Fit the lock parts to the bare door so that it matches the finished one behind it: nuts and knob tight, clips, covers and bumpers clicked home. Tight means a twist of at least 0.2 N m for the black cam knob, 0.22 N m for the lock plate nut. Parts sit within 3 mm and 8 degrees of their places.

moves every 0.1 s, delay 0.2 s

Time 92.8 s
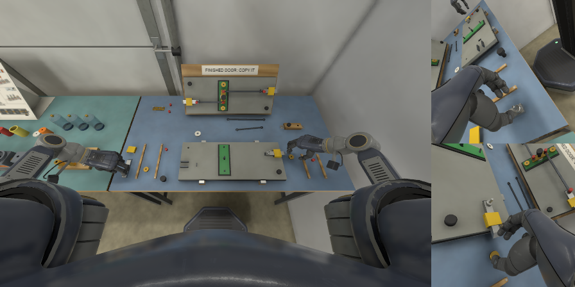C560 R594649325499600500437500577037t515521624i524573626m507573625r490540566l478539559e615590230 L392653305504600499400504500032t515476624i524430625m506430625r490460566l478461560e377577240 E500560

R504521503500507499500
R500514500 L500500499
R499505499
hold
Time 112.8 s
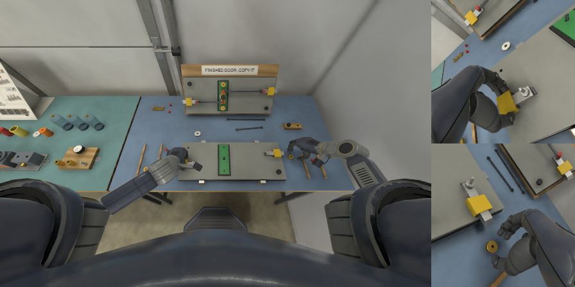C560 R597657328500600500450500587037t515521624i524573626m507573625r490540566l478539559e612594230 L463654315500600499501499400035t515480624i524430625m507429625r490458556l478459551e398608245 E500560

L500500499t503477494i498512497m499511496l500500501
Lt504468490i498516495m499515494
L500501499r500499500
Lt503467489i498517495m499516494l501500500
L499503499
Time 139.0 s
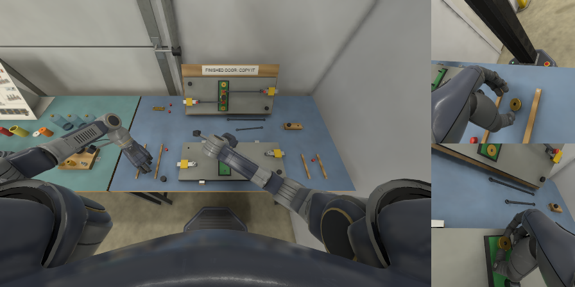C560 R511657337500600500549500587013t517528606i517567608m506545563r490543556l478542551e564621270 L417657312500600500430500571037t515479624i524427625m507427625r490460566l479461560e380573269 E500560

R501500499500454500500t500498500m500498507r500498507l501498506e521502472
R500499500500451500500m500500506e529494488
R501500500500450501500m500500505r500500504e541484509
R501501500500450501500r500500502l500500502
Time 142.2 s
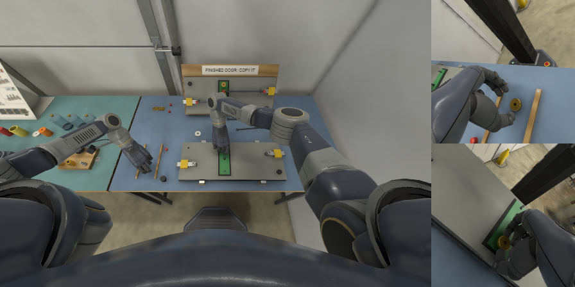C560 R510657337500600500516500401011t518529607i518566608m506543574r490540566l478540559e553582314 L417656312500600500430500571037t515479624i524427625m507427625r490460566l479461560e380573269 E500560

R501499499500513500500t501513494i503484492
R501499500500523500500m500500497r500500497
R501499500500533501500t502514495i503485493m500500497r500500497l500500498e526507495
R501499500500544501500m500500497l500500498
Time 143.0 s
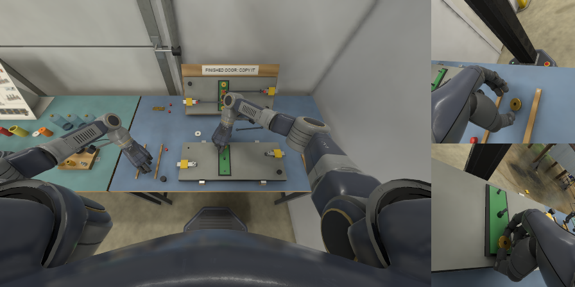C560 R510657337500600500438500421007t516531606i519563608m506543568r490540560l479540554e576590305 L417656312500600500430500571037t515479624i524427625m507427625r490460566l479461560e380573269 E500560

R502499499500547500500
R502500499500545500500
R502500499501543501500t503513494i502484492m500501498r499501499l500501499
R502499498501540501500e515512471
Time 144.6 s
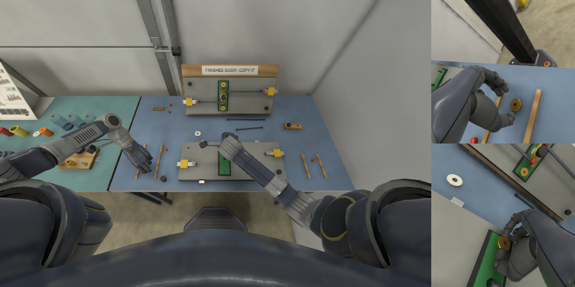C560 R512658337499600500527501596008t518530607i520562608m506545563r490543556l478542551e566622267 L417657313500600500430500571037t515479624i524427625m507427625r490460566l479461560e380573270 E500560

R499499499500513499500
R499499499
hold
Rt503512495i500487493
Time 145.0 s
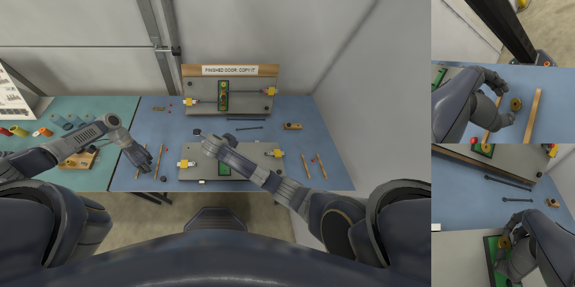C560 R512658336500600501562500579008t517530606i520562608m506545563r490543556l478542551e561620274 L417657313500600500430500571037t515479624i524427625m507427625r490460566l479461560e380573269 E500560

Rt502505498i500494498
Rt500499500i501500500
R500499499499494500500t500498500i502501500
R500498499499488500500t500497499i501502499
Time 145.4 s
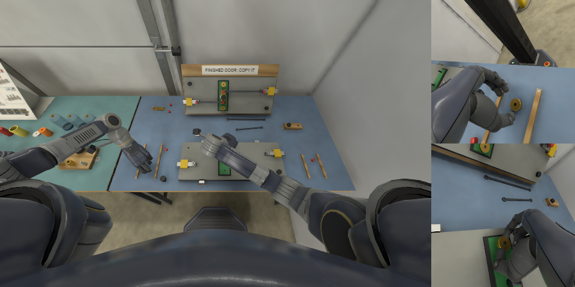C560 R511657336500600501562500579009t518530607i519563609m506545563r490543556l478542551e561620274 L417656313500600500430500571037t515479624i524427625m507427625r490460566l479461560e380573269 E500560

R500499499500478499500t500496500i500503499e514503486
R501500499500467499500t499494500i499506499m500499504r500500503l501498502
R502501499499459500500t499496500i497506499m500498507r500499503l500499503e519506467
R501500499500453500500i497503500m500498508r500498507l501498506e521503470
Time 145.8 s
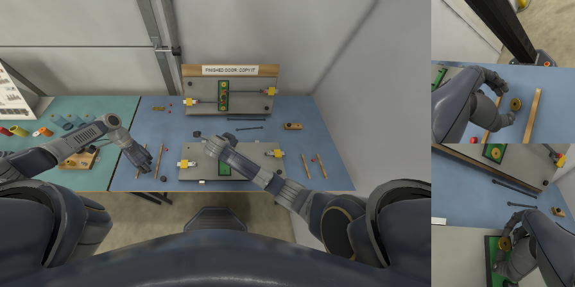C560 R511657337500600500540500592015t517526607i520566608m506545563r490543556l478542551e567622267 L417657312500600500430500571037t515479624i524427625m507427625r490460566l479461560e380573269 E500560

R500499500500450500500t500501500i498500500m500500506r500499504l500499503
R501499500500449501500m500501504r500499503l501497504e541485508
R502500500500449501500m500501503r500500502l500499503
R502502500499451500500
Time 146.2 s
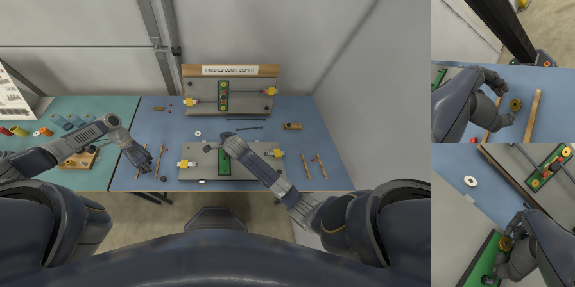C560 R511657337500600500469500595019t517523607i517570608m506543572r490541562l479540556e579620262 L417657313500600500430500571037t515479624i524427625m507427625r490460566l479461560e380573270 E500560

R501501500499453500500r500500502
R501499500499455501500r500500502l500500501
R500498499499456501500r500500502
R499498500500455501500
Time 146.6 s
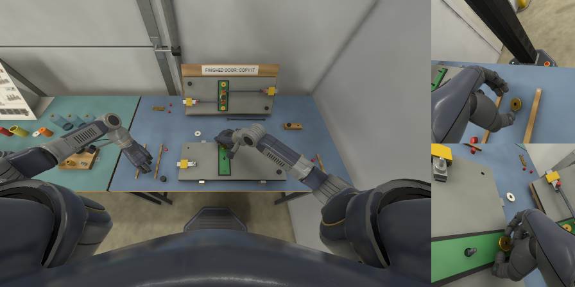C560 R511658337501600500413501550018t517524607i517570608m506544574r490541564l478539559e594604278 L417656312500600500430500571037t515479624i524427625m507427625r490460566l479461560e380573269 E500560

R499498500500453501500
R499498500499450501500
R498499499499448500500
R498499499500446500500e458478540
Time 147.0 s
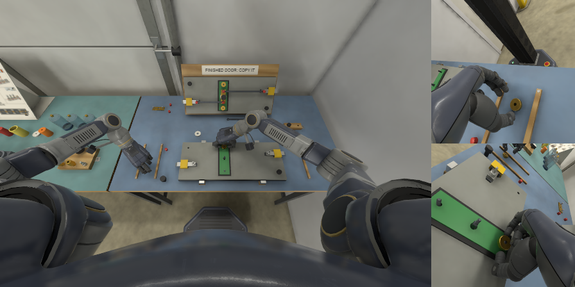C560 R511657337500600500402500482018t517524607i517570608m506544574r490541566l478539559e588596294 L417656312500600500430500571037t515479624i524427625m507427625r490460566l479461560e380573269 E500560

R499499498500445501500
R500498498500445500500
R500499498500445500500e446479523
R500500498500445500500
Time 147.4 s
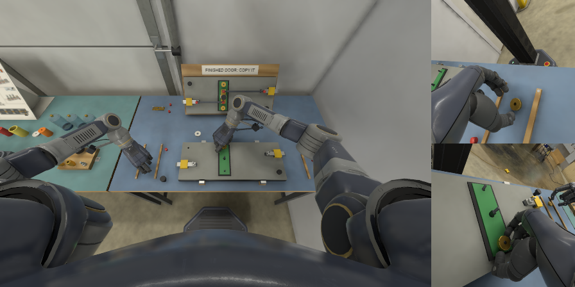C560 R510657337499600499446499416018t517524607i517570608m506544574r490541566l478539559e569587309 L417656312500600500430500571037t515479624i524427625m507427625r490460566l479461560e380573269 E500560

R501500498501455500500
R501500498501477499500
R502500499
hold
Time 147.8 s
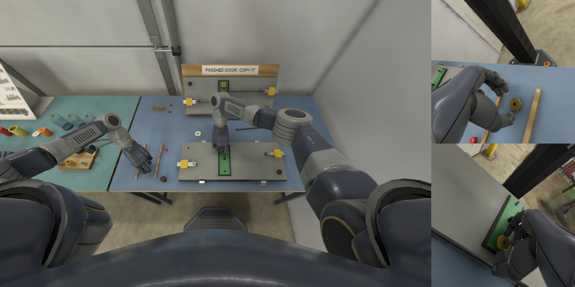C560 R510657336499600499514500401018t517524607i517570608m506544574r490541566l478539559e554582313 L417657312500600500430500571037t515479624i524427625m507427625r490460566l479461560e380573269 E500560

R502500500500500500500
hold
hold
Rt501505500i501495500
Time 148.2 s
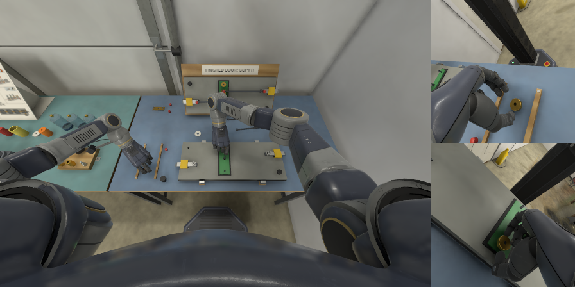C560 R510658337500600499516499401018t517524607i517570608m506544574r490541566l478539559e553582313 L417656312500600500430500571037t515479624i524427625m507427625r490460566l479461560e380573269 E500560

hold
Ri501495500
R502499498500501500500i499499500
hold
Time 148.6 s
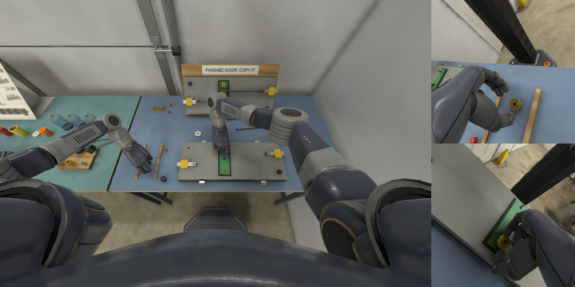C560 R510657337500600499516499401012t517528607i518566608m506544574r490541566l478539559e553582313 L417656312500600500430500571037t515479624i524427625m507427625r490460566l479461560e380573269 E500560

R501500499t500497499i500499499
Rt500503498i501493497m500500499r500500499l501501499
R501499499500502501500t500509495i502488494m500500497r500500497l501501497
R501499499500506501500t501514494i503485492
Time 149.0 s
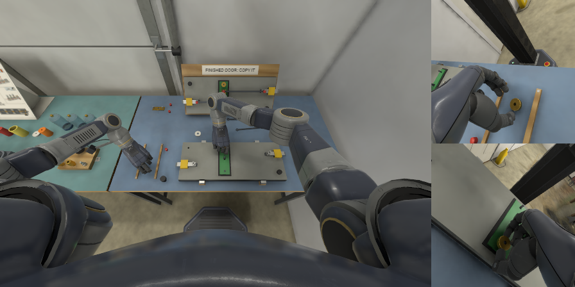C560 R510658336500600499515499401012t518528606i517566608m506544574r490541566l478539559e553582313 L417656312500600500430500571037t515479624i524427625m507427625r490460566l479461560e380573269 E500560

R501499500500513500500t501512495i503486493m500500497r500500497e506499500
R501499500500523500500t502513495i503485493m500500497r500500497l500500498
R501499500501533500500m500500497l500500498
R502499500501544500500m500500497r500500497l500500498
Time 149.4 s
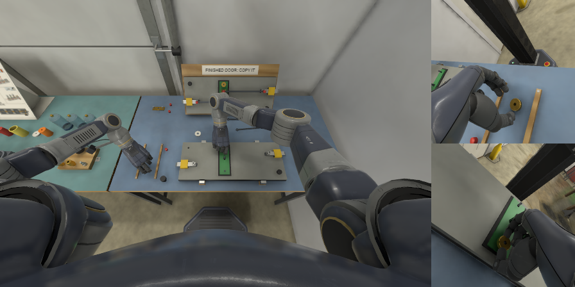C560 R510658337500600499500499400008t517531605i519563607m506544571r490541562l479540556e558583313 L417657312500600500430500571037t515479624i524427625m507427625r490460566l479461560e380573269 E500560

R502500500500551500500m500500497r500500497l500501498e547516481
R502500500500553501500
R502500500500552501500m500500497r500501497l500501498
R502500499500549501500e539518466
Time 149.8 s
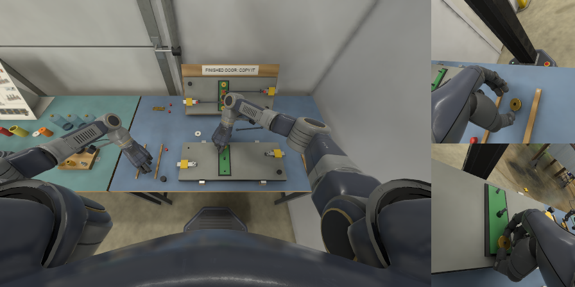C560 R510658337500600500437500422008t517531606i519563607m506544567r490541559l479540554e577590304 L417657312500600500430500571037t515479624i524427625m507427625r490460566l479461560e380573269 E500560

R502500499500547500500
R502500499500544500500m500501498r499501499l500501499
R502500498500542500500
R502500498500540500500e515512472
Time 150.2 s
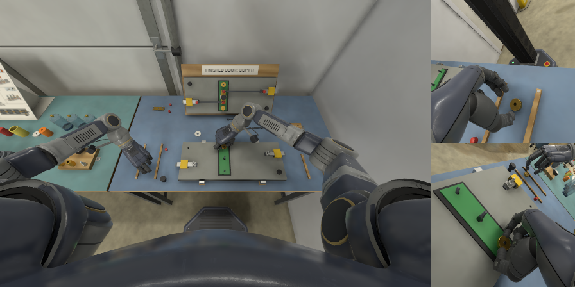C560 R511658337500600500401500485008t517531606i519563607m506544564r490541557l478541552e591598289 L417657312500600500430500571037t515479624i524427625m507427625r490460566l479461560e380573269 E500560

R501500498500539500500
R501500497500538500500
R501500497501538501500
R500500497501541500500
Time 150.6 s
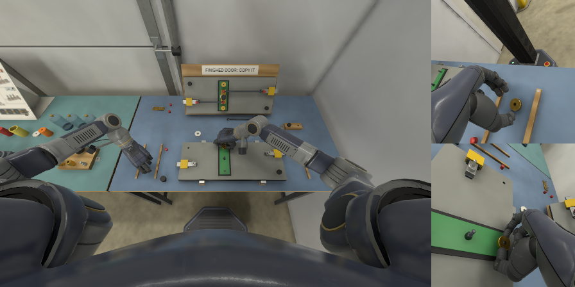C560 R511658337500600500410500544008t517531606i519563607m506545563r490542556l478542551e595604277 L417656312500600500430500571037t515479624i524427625m507427625r490460566l479461560e380573269 E500560

R500499497500544500500
R500499498500549500500
R500499498500552499500t504513494r500501499e449525481
R500500497499551499500
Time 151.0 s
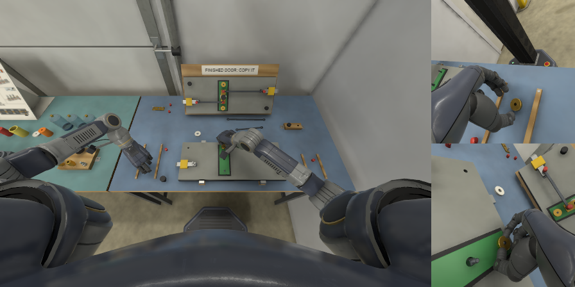C560 R511657337499600500455499589008t517531606i519563608m506545563r490542556l478542551e580619262 L417656312500600500430500571037t515479624i524427625m507427625r490460566l479461560e379573269 E500560

R500500497500549499500e470502522
R499500498500548499500
R499500498500547499500
R499499498500532499500
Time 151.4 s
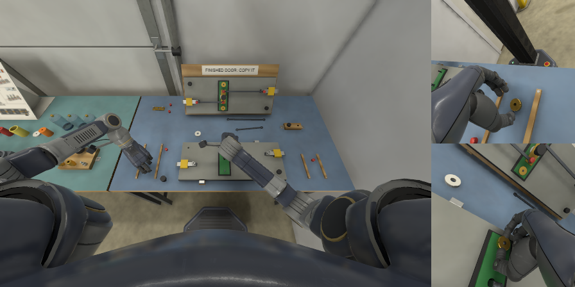C560 R512658337499600500529500596008t518530606i519563608m506545563r490543556l478542551e566622268 L417657313500600500430500571037t515479624i524427625m507427625r490460566l479461560e380573270 E500560

hold
R499499499499502499500
hold
R499499499499500500500
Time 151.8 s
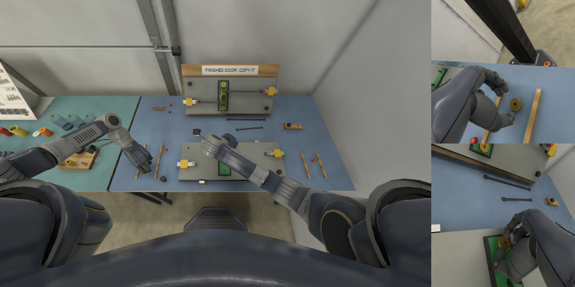C560 R512658336500600501562499578008t518530606i519563608m506545563r490543556l478542551e561620274 L417657312500600500430500571037t515479624i524427625m507427625r490460566l479461560e380573269 E500560

Rt502512495i501488494
Rt501505498i500495498
Rt500499500i501500500
R500499499500494499500t500498500i501501500
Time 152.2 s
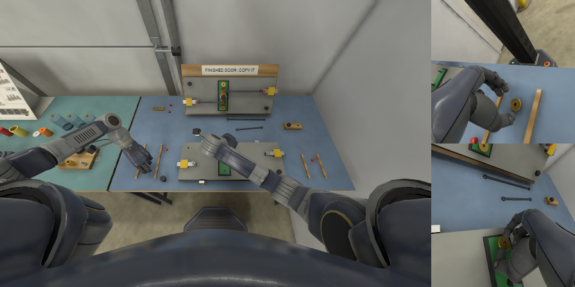C560 R511658336500600501563500578008t517530606i518563608m506545563r490543556l478542551e560620274 L417657312500600500430500571037t515479624i524427625m507427625r490460566l479461560e380573269 E500560

R500499499499488499500t500496501i500502500e509501496
R501499499499478500500t500496499i500503499
R502500499499467500500t500495500i499505499m500499504r500499504l501498502
R502500498500459500500m500499506l500499503e520506467
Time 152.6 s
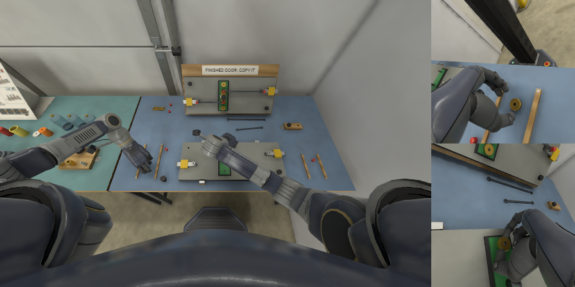C560 R511657337500600500552500585013t517527607i518566609m506545563r490543556l478542551e564621271 L417657312500600500430500571037t515479624i524427625m507427625r490460566l479461560e380573269 E500560

R501500499500454500500r500498507l501498506
R501500500500451500500i499501500m500500506l500500504e527496485
R500500501500449500500m500500506r500500504
R501501500500449500500r500500502l500500502 L501500500
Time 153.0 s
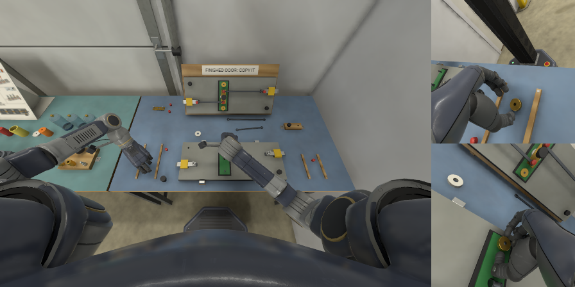C560 R511657337500600500491500600019t517523607i518570608m506544568r490541561l478540556e574622260 L417656313500600500430500571037t515479624i524427625m507427625r490460566l479461560e380573270 E500560

R502501499499451501500r500500502
R502500500499454501500
R501499500499455501500r500500502l500500501
R501499500499456500500
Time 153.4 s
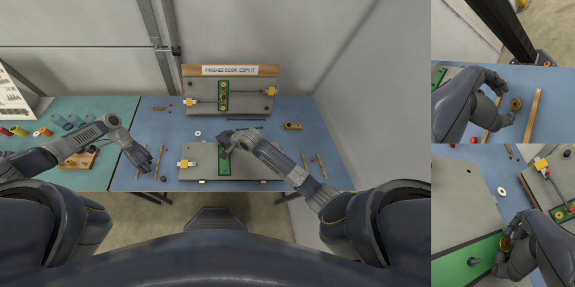C560 R511658337501600500425500566019t517523607i517570608m506544574r490541565l478540558e592609272 L417657313500600500430500571037t515479624i524427625m507427625r490460566l479461560e380573269 E500560

R500498501500456500500
R499498500499454501500l501499501
R499499499499451501500
R498499499500448501500e467480541
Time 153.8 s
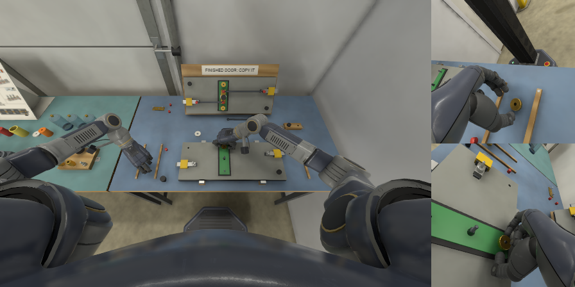C560 R511658337501600500400501504019t517523607i517570608m506544574r490541566l478540559e592598289 L417657312500600500430500571037t515479624i524427625m507427625r490460566l479461560e380573269 E500560

R498499499500446501500
R499498499500445500500
R500498498500445500500e448478532
R500499498500445500500
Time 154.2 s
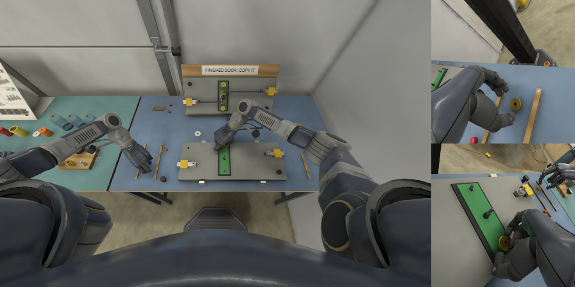C560 R510658337500600500427500431019t517523607i517570608m506544574r490541566l479539560e575590305 L417657312500600500430500571037t515479624i524427625m507427625r490460566l479461560e380573269 E500560

R500500498500445500500
R500500498500453500500
R501500498501475499500e478491505
R502500499501493499500
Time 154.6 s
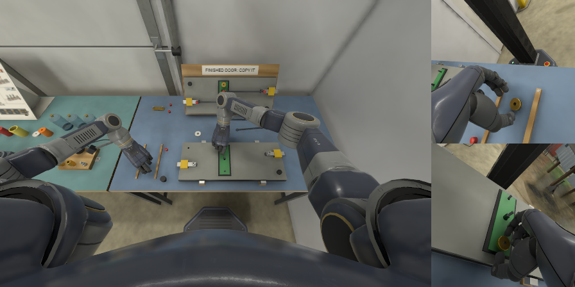C560 R510658336499600499501499400019t517523607i517570608m506544574r490541566l479539560e555583313 L417657312500600500430500571037t515479624i524427625m507427625r490460566l479461560e380573269 E500560

R503500499
hold
hold
hold
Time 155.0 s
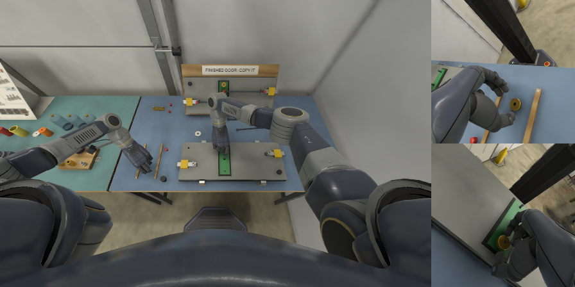C560 R510658336500600499515499401019t517523607i517570608m506544574r490541566l479539560e553582313 L417657312500600500430500571037t515479624i524427625m507427625r490460566l479461560e380573269 E500560

Rt500503500i500498500
Rt500505499i500495500
hold
R501499499500501500500t500503500i500495500
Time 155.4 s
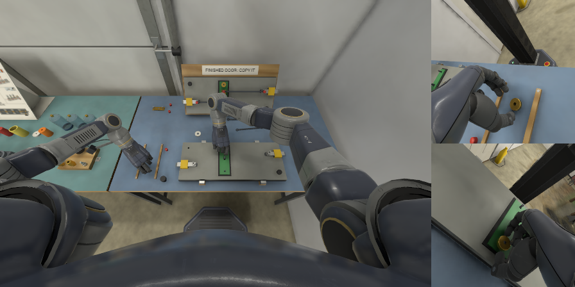C560 R510658336500600500514500401017t517524607i517569608m506544574r490541566l479539560e553582313 L417657312500600500430500571037t515479624i524427625m507427625r490460566l479461560e380573269 E500560

Rt500502500i500495500
Ri500499500
Rt500502500
R501500499500502501500t500502498i501495497
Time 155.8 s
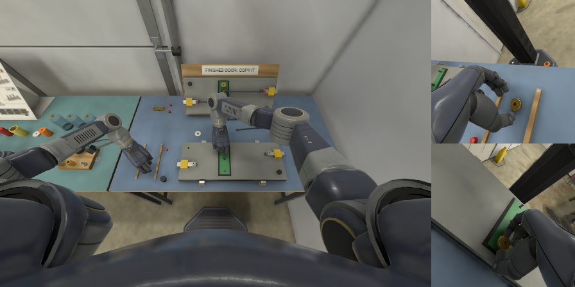C560 R510658336500600499513499401011t517528606i517565608m506544574r490541566l479539560e553582314 L417657312500600500430500571037t515479624i524427625m507427625r490460566l479461560e380573269 E500560

R501500499500506501500t501512495i503485493m500500497r500500497l500500498
R501500499500512500500t503520490i505478487
R501499500500523500500t503522488i505478486m500500497r500500497l501500497
R501499501500534500500t504523488i505477487m500500497r500500497l501501497
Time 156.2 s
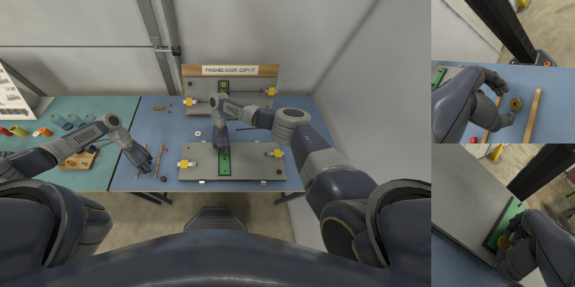C560 R510658336500600499504499400008t517530605i518562607m506544572r490541564l479539558e556583313 L417657312500600500430500571037t515479624i524427625m507427625r490460566l479461560e380573269 E500560

R502499501500544500500m500500497r500500497e539512488
R502499500501550500500m500500497r500500497l500500498
R502500500501552500500i505477486m500500497r500500497l500500498e549518474
R502500499500551501500
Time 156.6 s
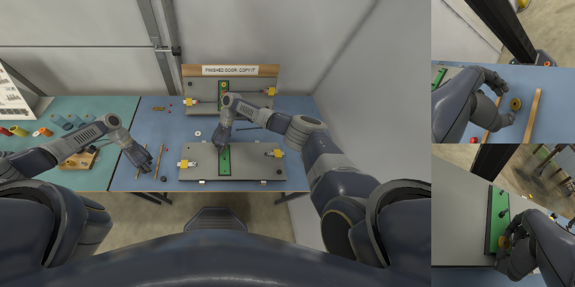C560 R510658337500600500444500417007t518531606i518563608m506544568r490541561l479540555e572588307 L417657312500600500430500571037t515479624i524427625m507427625r490460566l479461560e380573269 E500560

R502500499500549501500m500500497r500501497l500501498e539518466
R502500499500546500500
R502500498500543500500m500500497r500501498l500501498
R502500498501541500500e521513469
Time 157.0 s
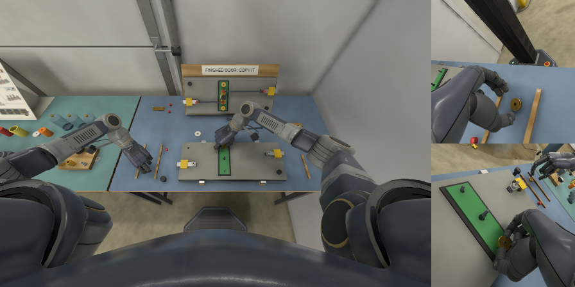C560 R510658337500600499403500477007t518531606i518562608m506544565r490541558l479540553e589596293 L417657312500600500430500571037t515479624i524427625m507427625r490460566l479461560e380573269 E500560

R501500498501540500500
R501500497500538500500m500501499r499501499l500501499
R501500497500537500500
R501500497500537500500
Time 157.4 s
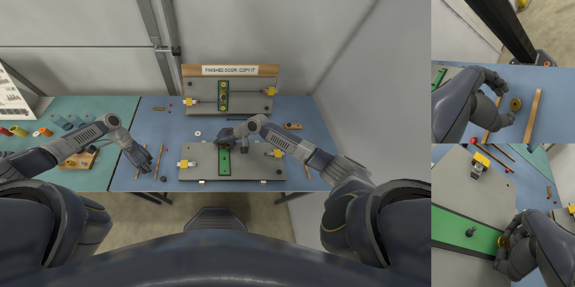C560 R511658337500600500407500537007t518531606i518562608m507544563r490542557l478541551e595602281 L417657312500600500430500571037t515479624i524427625m507427625r490460566l479461560e380573269 E500560

R500500497501538500500
R500499497501541499500
R500499497500545499500
R499499497500549499500
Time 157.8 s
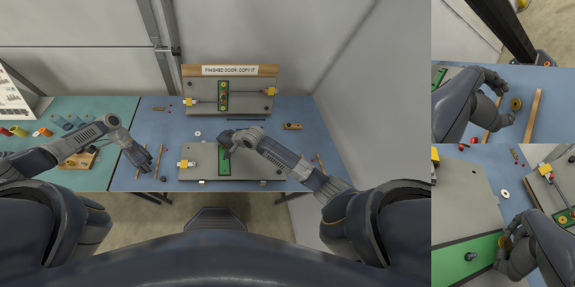C560 R511658337499600500443500582008t518531606i518562608m506545562r489542556l478542551e587614267 L417657312500600500430500571037t515479624i524427625m507427625r490460566l479461560e380573269 E500560

R499499497500550499500e456517493
R499500497500549499500t503523486r500501499
R499500498500549499500e474497532
R499499498501547499500
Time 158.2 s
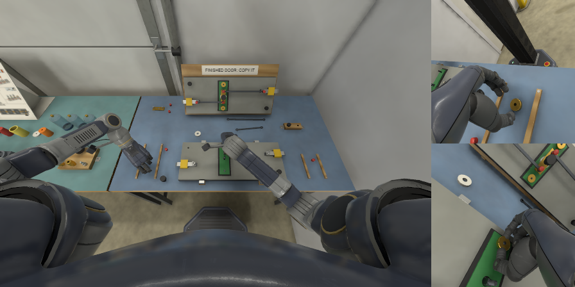C560 R511658337499600499514501599008t517531606i518562608m506545562r489542556l478542551e569623263 L417657313500600500430500571037t515479624i524427625m507427625r490460566l479461560e380573270 E500560

R499499498501532499500
R499499499500513499500
hold
hold
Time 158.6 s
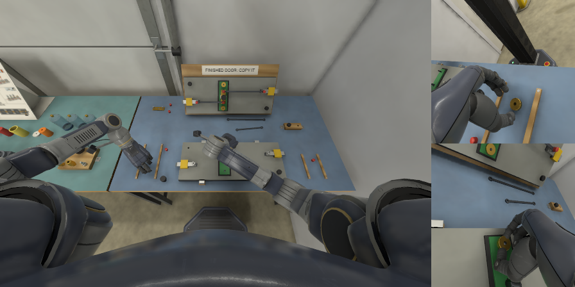C560 R511658336499600501558500581008t516531606i518562608m506545562r490543556l478542551e562621272 L417657313500600500430500571037t515479624i524427625m507427625r490460566l479461560e380573269 E500560

Rt503515493i503485492
R500499499499498499500t500503499i500497499
R500498499499493499500t500499500i500501500
R500498499500486499500t500497501i500502500
